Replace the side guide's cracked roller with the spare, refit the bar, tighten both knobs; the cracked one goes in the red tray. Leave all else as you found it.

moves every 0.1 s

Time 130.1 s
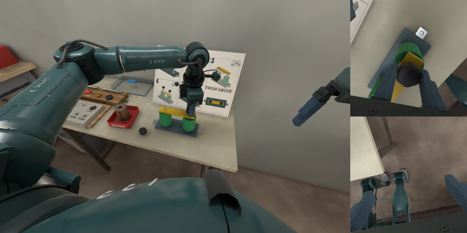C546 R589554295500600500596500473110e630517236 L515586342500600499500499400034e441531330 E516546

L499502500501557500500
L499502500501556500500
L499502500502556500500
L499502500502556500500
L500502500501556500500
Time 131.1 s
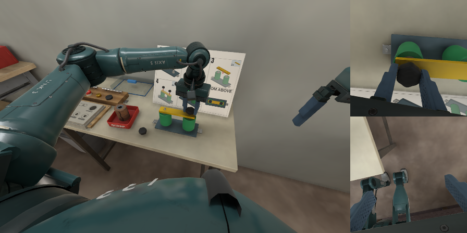C546 R589554295500600500596500473110e630517236 L515586342500600500414500550034e442533330 E516546

L499498500500545500500
L499497500500533500500
L499497500500518500500
L499497500500506500500
L499497500500501500500
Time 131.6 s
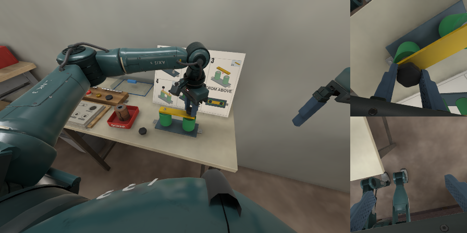C546 R589555295500600500596500473110e630517236 L515586342500600500450500587034e442533330 E516546

hold
L500500500
hold
hold
hold
L500500500500500500510
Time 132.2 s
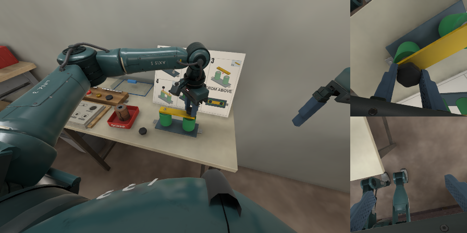C546 R589555295500600500596500473110e630517236 L515586342500600500450500587034e442533330 E516546

L500500500500500500508
L500500500500499500500
L500499500500485500500
L499498500500467500500
L499498500500455500500
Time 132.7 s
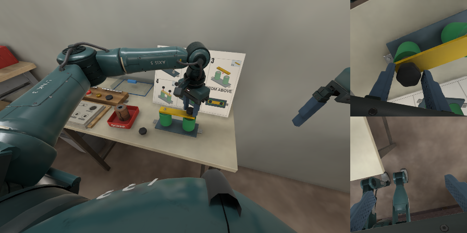C546 R589555295500600500596500473110e630517236 L515586342500600500431500572042e442533330 E516546

L500499500500448500500
L500500500500445499500
L500500500500445499500
L500500500499445500500
L500500500499445500500
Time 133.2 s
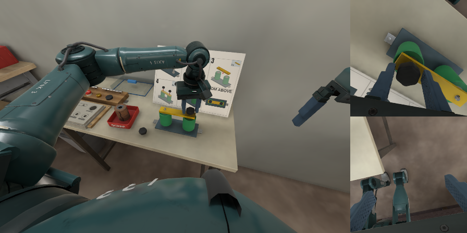C546 R589555295500600500596500473110e630517236 L515585342500600500402500480042e442533330 E516546

L500501500500445500500e501496500
L500501500500444500500
L500500500500444500500
L500500500500445500500
L500500500500445499500
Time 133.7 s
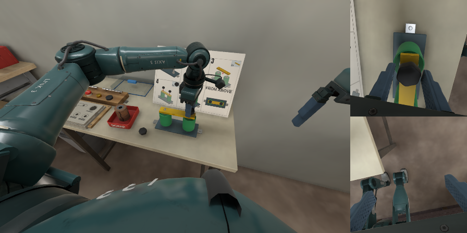C546 R589555295500600500596500473110e630517236 L515586342499600500468500405042e442532330 E516546

L500500500500445499500
L500500500499445500500e501497500
L500500500499444500500
L500500500500444500500
L500501500500445500500
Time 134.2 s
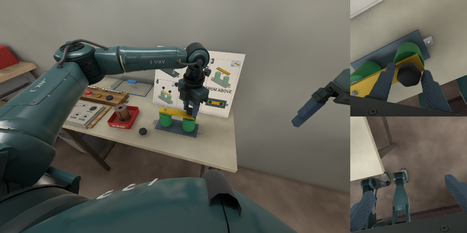C546 R589555295500600500596500473110e630517236 L515586342500600500558500418042e442531330 E516546

L500501500500445500500
L500500500499444500500e499494499
L500500500499445500500
L500500500500445500500
L500500500500444500500
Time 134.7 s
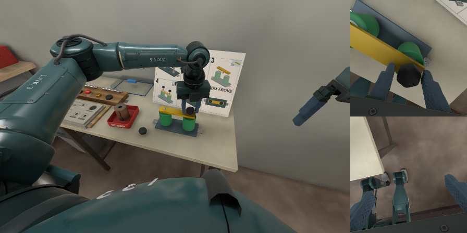C546 R589554295500600500596500473110e630517236 L515585342500600500598500518042e442528329 E516546

L500500500500444500500
L500500500500449500500
L500500500500456500500
L500500500500471500500
hold
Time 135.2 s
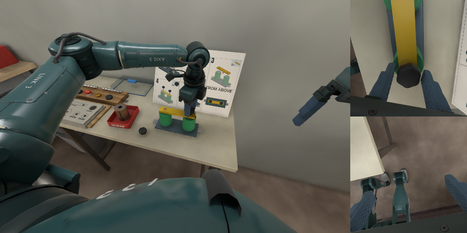C546 R589554295500600500596500473110e630517236 L515585342500600500551500586042e442527329 E516546

L500500500500498500500
L500500500500500500460
L500500500500500500460
L500500500500500500463
hold
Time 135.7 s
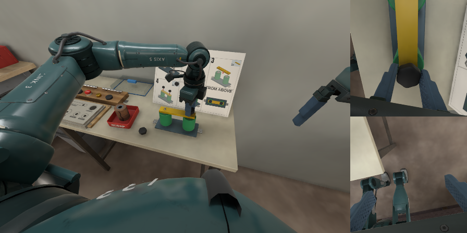C546 R589554295500600500596500473110e630517236 L515585342500600500549500587034e442527329 E516546

L500500500500502500500
L500500500500515500500
L500500500500532500500
L500500500500545500500
L500500500500552500500
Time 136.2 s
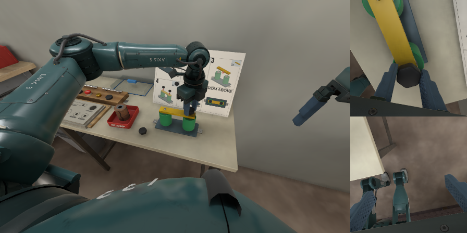C546 R589554295500600500596500473110e630517236 L515585342500600500581500559034e442528329 E516546

L500500500500554500500
L500500499500555500500
L500500499501556500500
L500500499501556500500e500499500
L499500499500555500500
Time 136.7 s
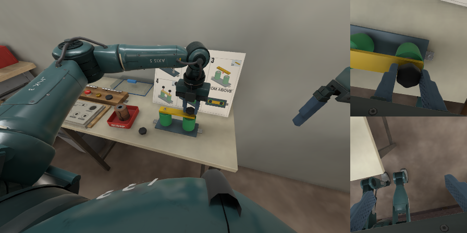C546 R589554295500600500596500473110e630517236 L515586342500600500592500461034e442530329 E516546

L499500500500555500500
L499500500501556500500
L499500500501556500500
L499500500501555501500
L499500500501555501500
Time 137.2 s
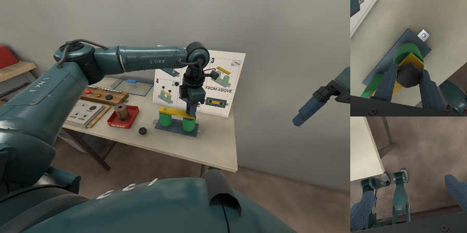C546 R589554295500600500596500473110e630517236 L515586342500600499513499401034e442531330 E516546

L499500500501556500500
L499500500501555500500
L499500500501555500500
L499500501501556500500e500499500
L499500501502556500500
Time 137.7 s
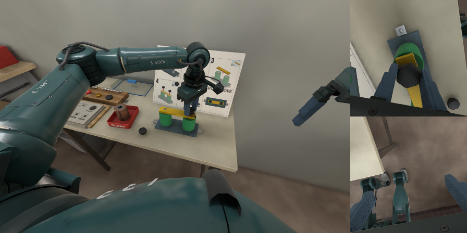C546 R589555295500600500596500473110e630517236 L515586342500600499420499439034e442532330 E516546

L499500501502555499500
L499500501501555499500
L499500501501555499500
L500501501501556499500
L500501501500555499500
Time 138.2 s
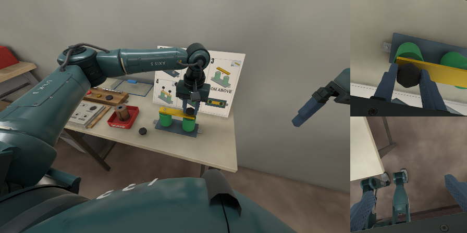C546 R589555295500600500596500473110e630517236 L515586342499600500408499538034e442533330 E516546

L500501501500551499500
L500501501500545499500
L500500501500529499500
L500500501500512499500
hold
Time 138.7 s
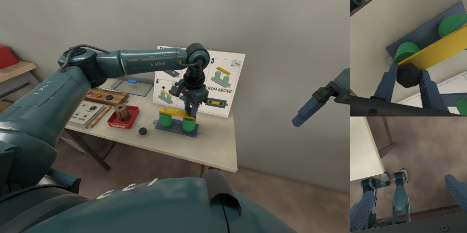C546 R589555295500600500596500473110e630517236 L515586342500600500450500587034e442534330 E516546

hold
L500500501500499500510
L500500501500499500507
hold
hold
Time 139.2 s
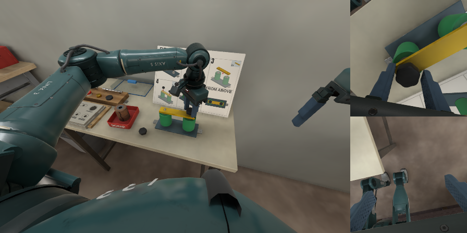C546 R589555295500600500596500473110e630517236 L515586342499600500450500587041e442534330 E516546

L500500499500499499500
L500500499500486500500
L500500500500468500500e502495500
L501500500499455500500
L500500500499448499500
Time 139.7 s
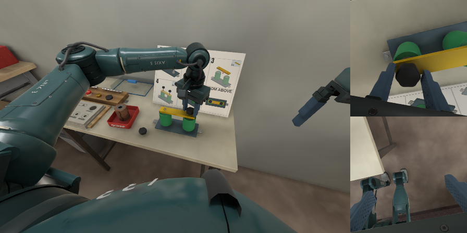C546 R589555295500600500596500473110e630517236 L515586342500600500419500559041e442532330 E516546

L500500500500445500500
L500500500500445500500
L501500500500445500500
L500500500500444500500
L500500500499444500500
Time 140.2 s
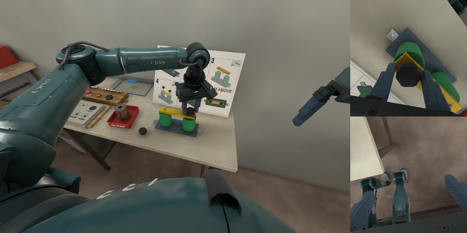C546 R589554295500600500596500473110e630517236 L515586342500600500408500460041e442532330 E516546

L500500500499445500500
L500500500500445500500
L500500500500444500500e500496500
L500500500500444500500
L500500500500445500500
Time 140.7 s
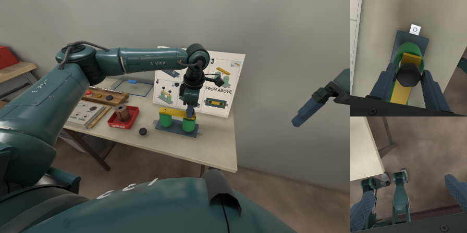C546 R589555295500600500596500473110e630517236 L515587342500600500488500401041e442532330 E516546

L500500500500445500500
L500500500500445500500
L500500500500444500500
L500500500500444500500e498494499
L500500500500445500500
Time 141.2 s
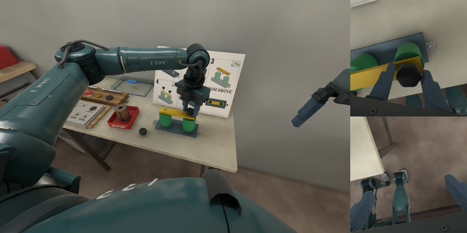C546 R589555295500600500596500473110e630517236 L515587342500600500573500432041e442531330 E516546

L500500500500445500500
L500500500500445500500
L500500500499445500500
L500500500499444499500
L500500500500444500500
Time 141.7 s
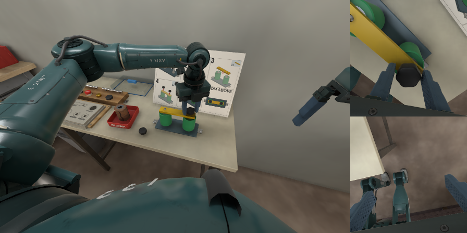C546 R589554295500600500596500473110e630517236 L515586342500600500592500539041e442529329 E516546

L499500500500449500500
L500500500500455500500
L500500500500471500500
L501500500500489500500
hold
